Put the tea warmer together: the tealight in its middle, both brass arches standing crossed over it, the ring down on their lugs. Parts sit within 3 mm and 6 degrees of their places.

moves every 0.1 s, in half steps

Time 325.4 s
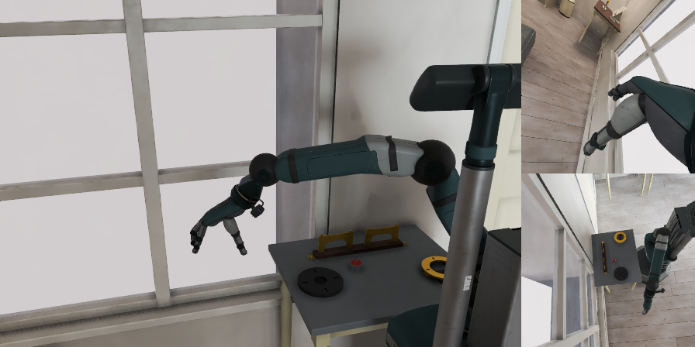C522 R475651497500600500401500513096t515488623i521606624m504606625e592592485

hold
R500498500
R500492500e500494500
R500486500e500486500
R500480500e500478500
R500474500e500472500
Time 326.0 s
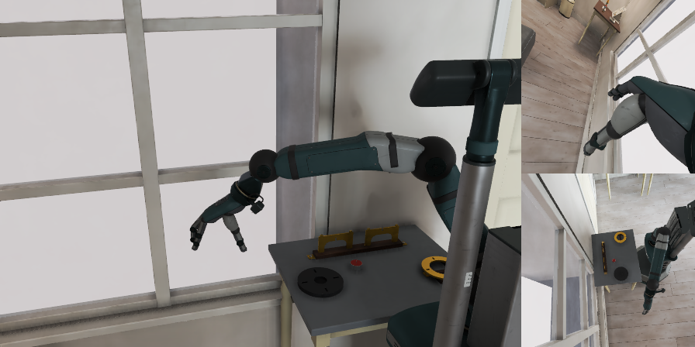C522 R475649497500600500401500513096t515488623i521606624m504606625e591589485

R500468500e500466500
R502462500e500460500
R502456500e500458500
R500450500e500458500
R500448500e500458500
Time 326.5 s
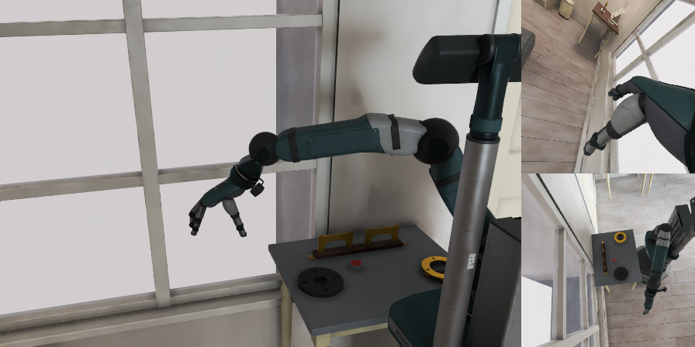C522 R475639497500600500401500513096t515488623i521606624m504606625e592579485

R500452500e500458500
R500458500e500458500
R500458500e500458500
R502456500e500458500
R502460500e500458500
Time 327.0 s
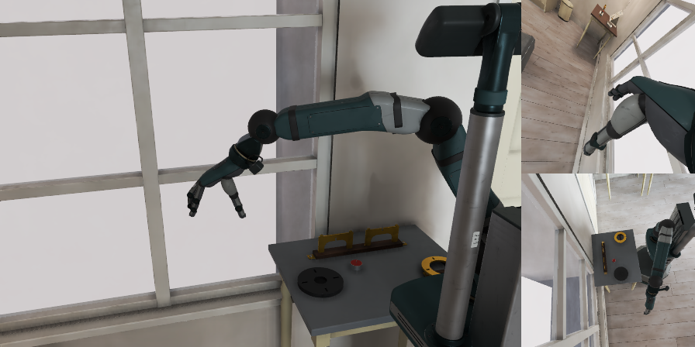C522 R475625497500600500401500513096t515488623i521606624m504606625e592567485

R500460500e500458500
R500458500e500458500
R500458500e500458500
R502456500e500458500
R500460500e500458500
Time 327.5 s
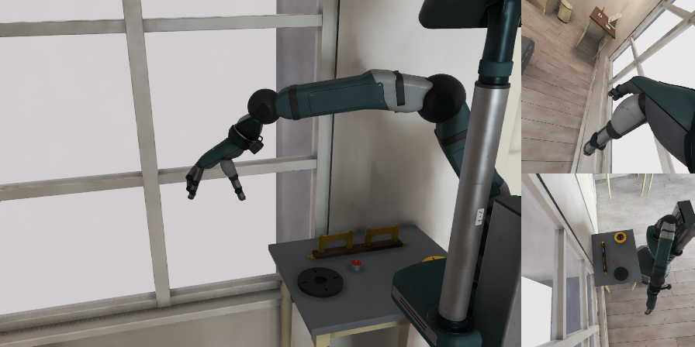C522 R475614497500600500401500513096t515488623i521606624m504606625e592556485

R500458500e500458500
R500458500e500458500
R502458500e500458500
R502460500e500458500
R500460500e500458500
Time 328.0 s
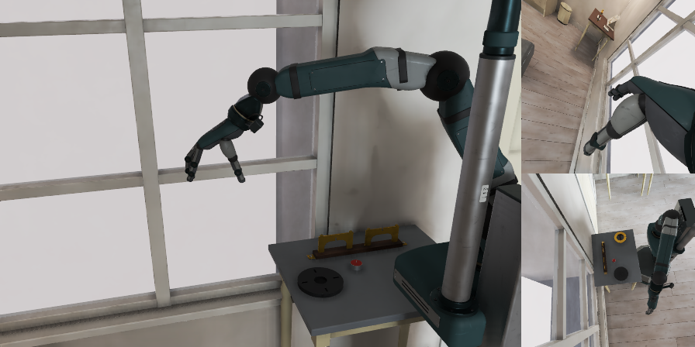C522 R475604497500600500401500513096t515488623i521606624m504606625e592545485

R500456500e500458500
R500456500e500458500
R500458500e500458500
R500458500e500458500
R500458500e500458500
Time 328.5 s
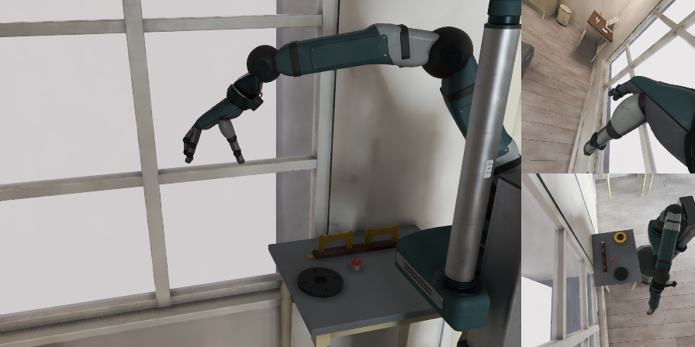C522 R475591497500600500401500513096t515488623i521606624m504606625e592533485

R502456500e500458500
R502458500e500458500
R500458500e500458500
R500458500e500458500
R500460500e500458500
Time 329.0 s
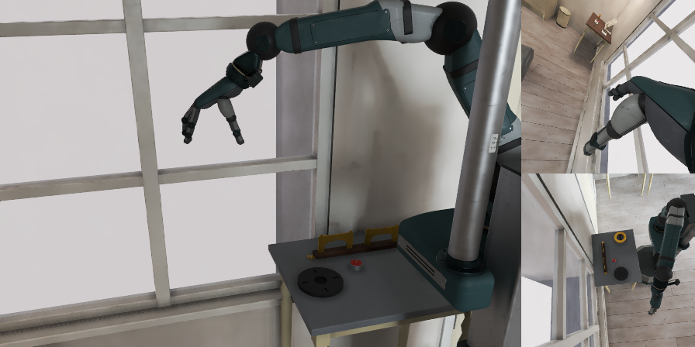C522 R475580497500600500401500513096t515488623i521606624m504606625e592522485

R500458500e500458500
R500458500e500458500
R502456500e500458500
R502460500e500458500
R500458500e500458500
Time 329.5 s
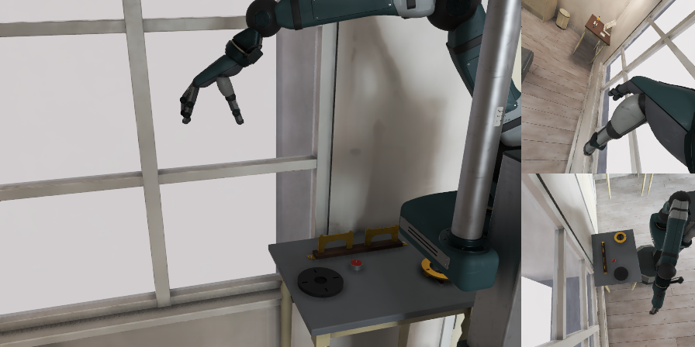C522 R475570497500600500401500513096t515488623i521606624m504606625e592510485

R500458500e500458500
R500458500e500458500
R500458500e500458500
R500460500e500458500
R502464500e500458500
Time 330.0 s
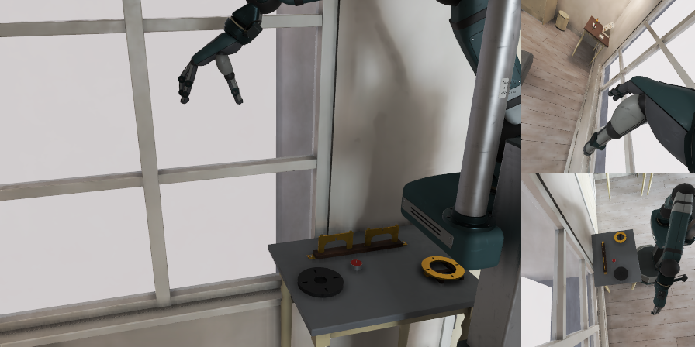C522 R475557497500600500401500513096t515488623i521606624m504606625e592499485

R502468500e500458500
R500474500e500468500
R500482500e500480500
R500490500e500490500
hold
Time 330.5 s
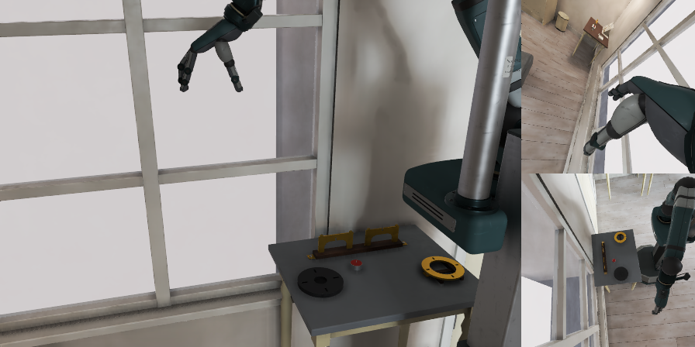C522 R475552497500600500401500513096t515488623i521606624m504606625e591492485

hold
hold
Rm500498500
Ri498500500m500481499
Ri496500500m500456485
Ri495500500m501445462
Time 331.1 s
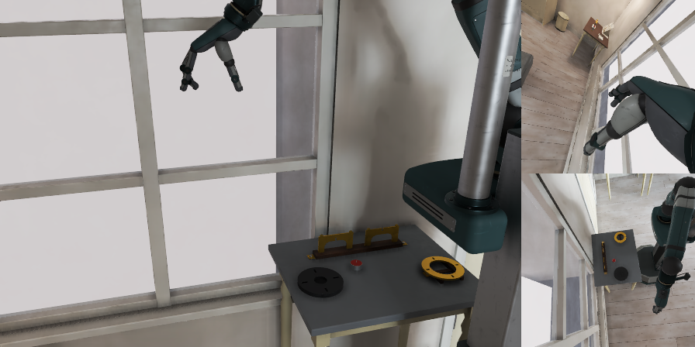C522 R475552497500600500401500513086t515488623i518605624m504572617e591492485

Rm502459456
Ri498500500m502482469
Rm501496487
Rm500499494
Rt500501500i499499500m500500495
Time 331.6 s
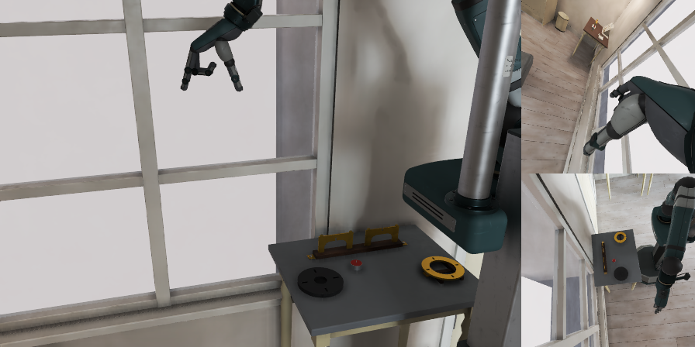C522 R475552497500600500401500513072t515488623i516605624m506543577e592492485

R504502504500502500500t500511501i499489501
R511506511498506500500t500514501
R524516524494512502500t500515501i500486501
R537526537492520501500t500505501i501494501
R548538550490526503500t500519500i501480500m500500498
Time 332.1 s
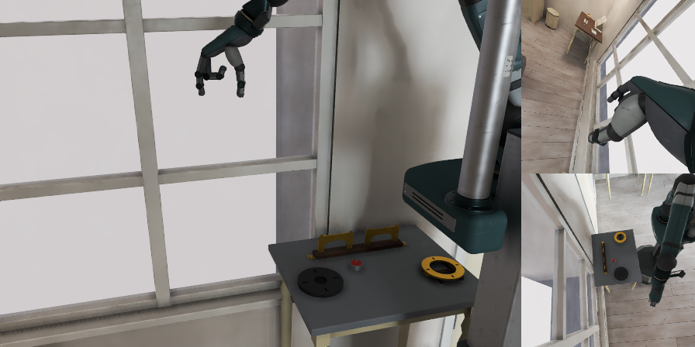C522 R481556503499600495403500524048t515504625i515589626m506544574e595490486

R558550559488530503500t500507500i500495500m500500499
R563558565488532503500t501521498i501482499m500500498
R565562567490532503500t500494500i500507500m500500501
R563562567490530503500t500492500
R563566565492528503500m500500502
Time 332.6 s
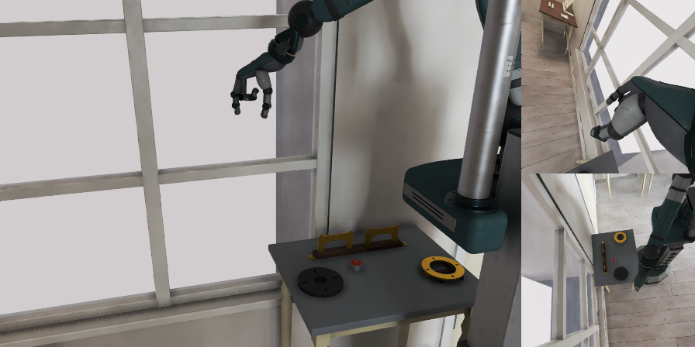C522 R497572519492599486414501551039t515510625i515585626m506544574e604487488

R561568563494528504500
R561570563494528504500
R559572563494526502500
R558574561494526502500
R556578556494524504500
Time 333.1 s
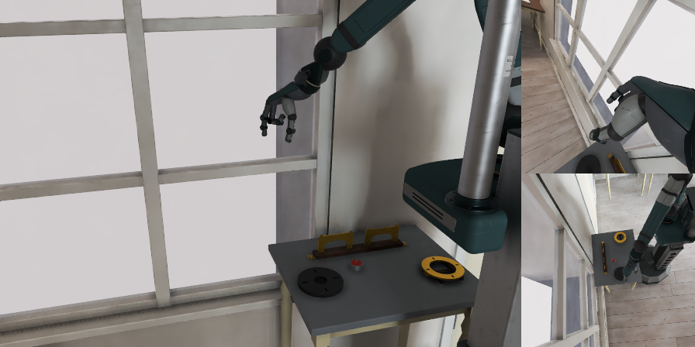C522 R510590532486597483428502569042t515508625i515586626m506544574e605487492

R556580554496524504500
R556582554496524504500
R552582554496522504500
R550584550496522502500
R548586548496522502500
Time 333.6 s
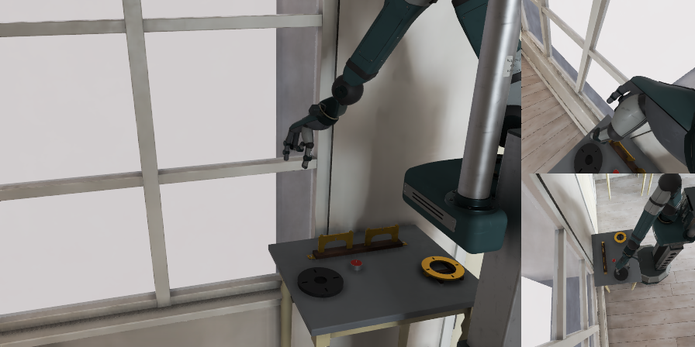C522 R525614547479596482446504584042t515508625i515586626m506544574e598492502

R547590546498520504500
R545594542498520504500
R541594539498518504500
R537596537498518504500
R534598533498516504500
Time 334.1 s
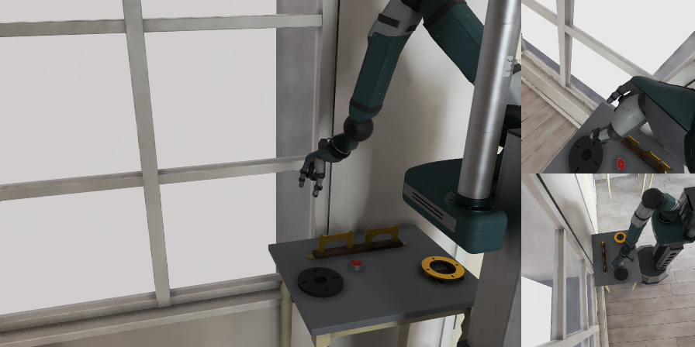C522 R535640557472595483461505592043t515508625i515586626m506544574e587505518

R532600531498516504500
R528602526498514504500
R524602522498512504500
R521604520498510502500
R517604515500506500500
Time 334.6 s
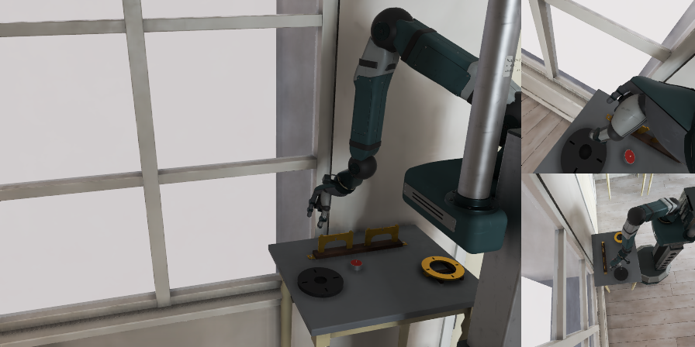C522 R541668562468593484472506596043t515508625i515586626m506544574e578528534

R513598511
R510586507
R506564504
R504542502
R502522500
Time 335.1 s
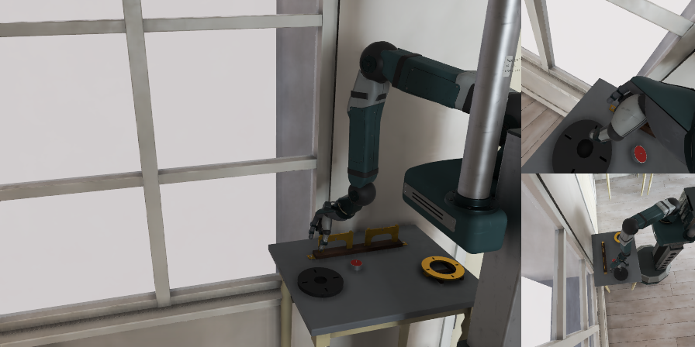C522 R542685564468594485472506596043t515508625i515586626m506544574e574547541

hold
hold
hold
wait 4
R500510500
R500526500
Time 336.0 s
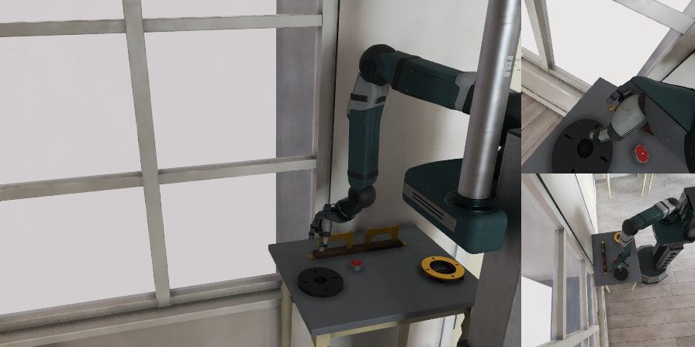C522 R542687564468594485472506596043t515508625i515586626m506544574e574549541

R500548500
R498566502
R500576500
R500574500
R502554500
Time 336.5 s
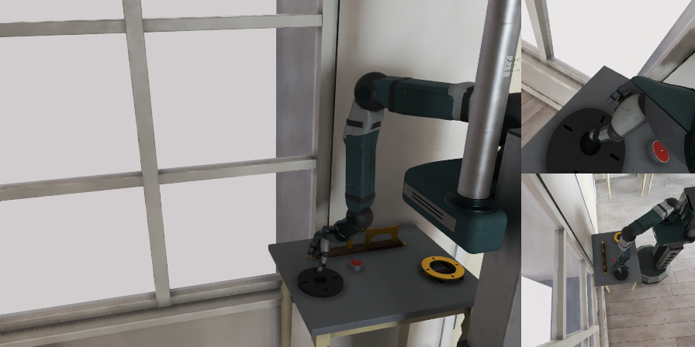C522 R542705563468594485472506596043t515508625i515586626m506544574e572566542

R502532500
R502514500
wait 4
R500500500
hold
hold
R500506500t500511500i500490500
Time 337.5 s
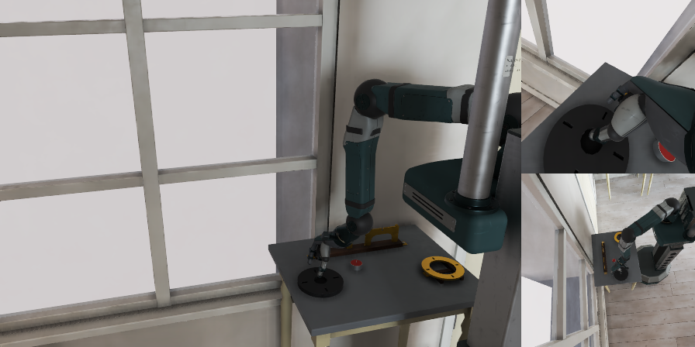C522 R542708563468594485472506596042t515508625i515586626m506544574e572570542

R500510502
R500514502t500511500i500490500
R500516500t500509500i500493500
R500516500t500507500i500497500
R502514498t500500499i500494499m500500499
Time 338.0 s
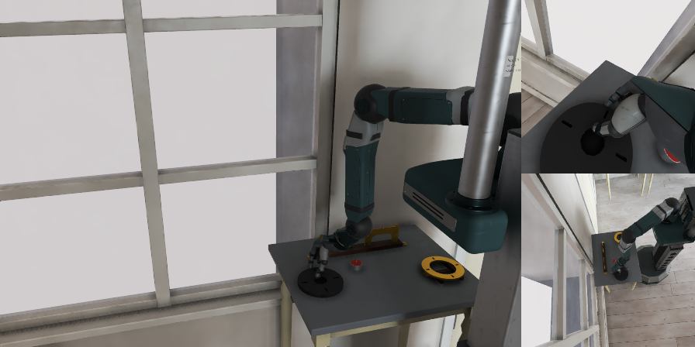C522 R542711564468594485472505596025t516520625i515576626m506544574e572573542

Rt500503498i501491498m500500497
hold
Rt499504500i500493499m500500497
Rt499505500i500495499m500500497
hold
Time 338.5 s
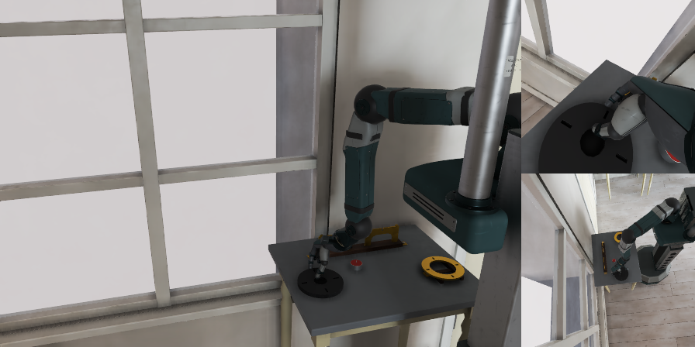C522 R542711564468594485472506596026t516518624i516575625m506544570e572574542

hold
hold
R502508500502496498500
R500508500502492494500
R496508500505486490500
R492508499507478486500
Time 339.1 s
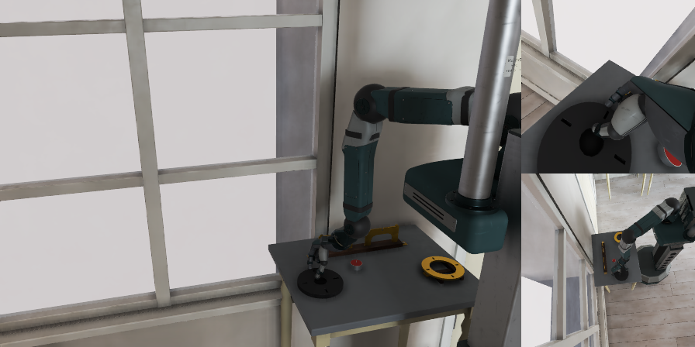C522 R541712563473595485467506594026t517518624i515575625m506544569e571573542

R488508497507472483500
R486508495509470483500
R486508495511468483500
R486508493511466483500
R489508491511466485500
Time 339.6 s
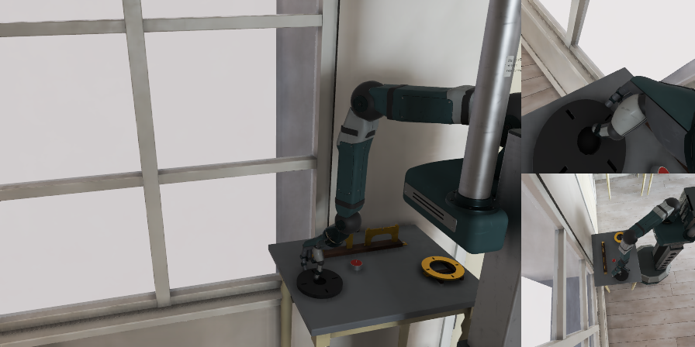C522 R538711562492599488444506582027t516518624i515575625m506544569e569571539

R489508491513468485500
R489508489513466487500
R489508487515466487500
R491508485515466489500
R491508485515466489500t498505500i501493500
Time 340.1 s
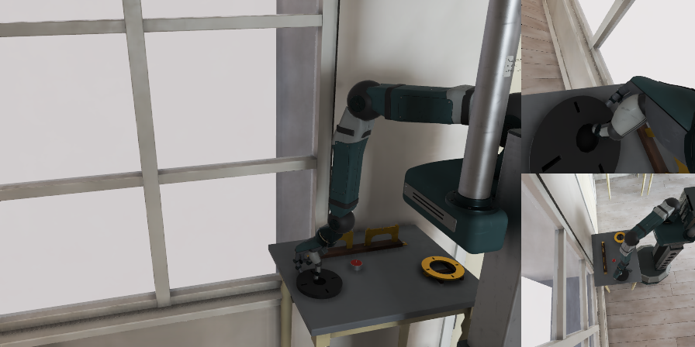C522 R536712560506600498424506565027t516517624i515575625m506544569e566570537

R491508483517466489500
R491508481517466491500
R493508481517468491500
R495508482519468493500
R496508480521466494500
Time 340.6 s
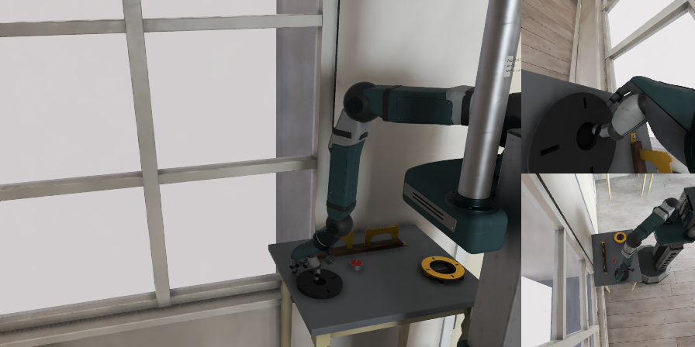C522 R534712557513598517408505538029t515516624i515576626m506544569e564570534

R496508478521468494500
R498508480518470495500
R497508482516474495500
R499508484512480497500
R499506488508488499500t500508499i502490498
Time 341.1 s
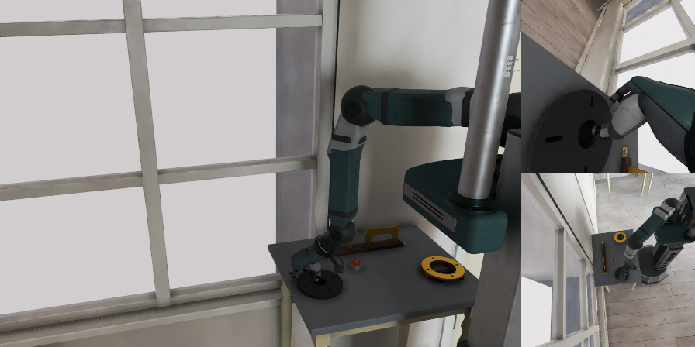C522 R534712554512593534402506517030t515515624i514577626m506544569e562572531

R499506490504494500500
Rt500510499i502488498m500500498
Rt500512498i502487498
R498506494500498500500
Rt500513498i502485498m500501498
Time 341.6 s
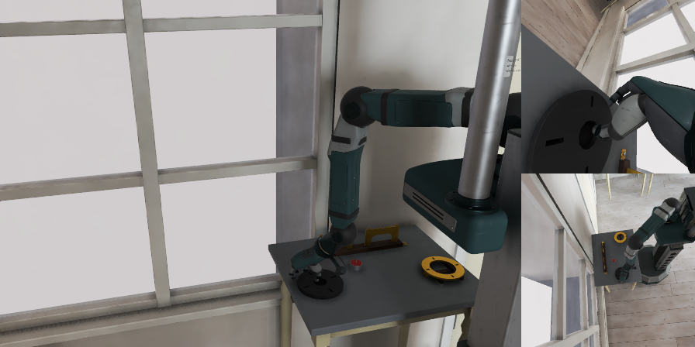C522 R534712554511592537401506514030t515516624i515577625m506544567e562572531

Rt500514498i502484497
hold
R498504496t501515498i502483497m500500498
hold
hold
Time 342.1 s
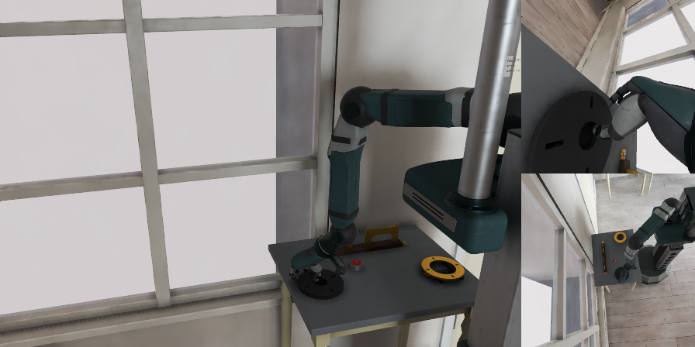C522 R534712554511592537401506514029t514516624i515576625m506545564e561572530

R498504496t501512499i502488499
R498502496t501504500i501496500
Rt500499500i500501500m500500501
R498500496t500497500i499503500
R498490498t500496500i499505500
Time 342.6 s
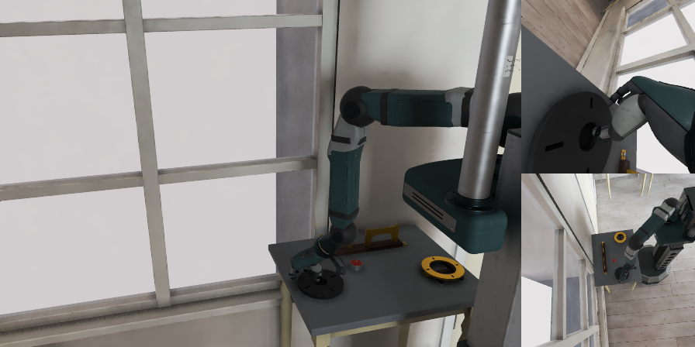C522 R534712553510592537401506514033t514513624i515578626m506545565e561572530

R500480498t501491500i500511500m500499504
R500476502496508504500t501494500i500508500m500500506
R502478504490516505500t501497500m500499507
R503482508485522507500i501500500m500500505
R505486510483528509500m500500503
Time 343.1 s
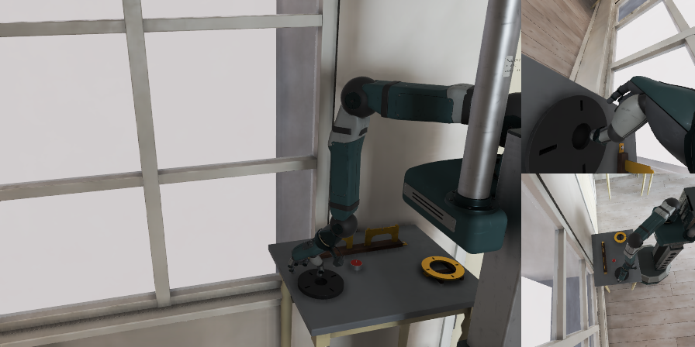C522 R534706554511595528403503526043t515507624i515586626m506544573e562567531

R507490511483530511500m500500502
R509492511483530511500
R509496511483530511500
R507496513485530511500
R507496513485530511500
